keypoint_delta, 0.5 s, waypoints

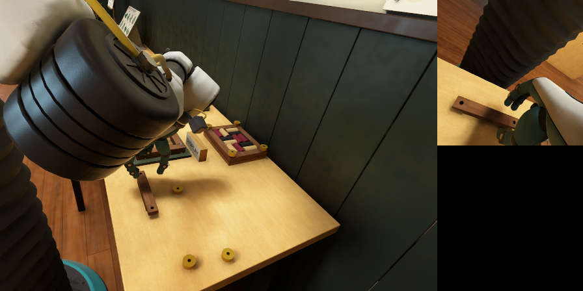R -112 367 433, 0 100 1, -96 1 -27, 38, tips 15 20 125, 23 74 126, 7 74 125, -10 40 66, -22 39 60. Base. Camera 430, 8 53 84, 99 -15 0

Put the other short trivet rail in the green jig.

R500521481490499506506499489t500500500i500500500m500500500r500500500l500500500 B500500500
